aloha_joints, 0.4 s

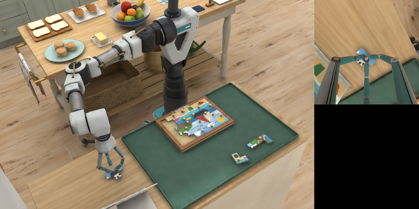R joints 89 86 -75 72 -93 96 52, 469 -645 42, 0 0 -100, -39 92 0, 26, tips 0 -19 199, 17 9 200, -17 10 199. Torso joints 248. Base. Camera 1322 -860 1193, -64 35 -69, 53 84 -7
[1.545, 1.508, -1.305, 1.260, -1.617, 1.667, 0.914, 0.15, 0.000, -0.019, 0.199, 0.017, 0.009, 0.200, -0.017, 0.010, 0.199, 0.248, 0.000, 0.000, 0.000]

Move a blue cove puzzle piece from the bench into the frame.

[1.521, 1.509, -1.317, 1.263, -1.609, 1.632, 0.917, 0.11, 0.000, -0.015, 0.198, 0.010, 0.006, 0.198, -0.012, 0.007, 0.198, 0.248, 0.000, 0.000, 0.000]
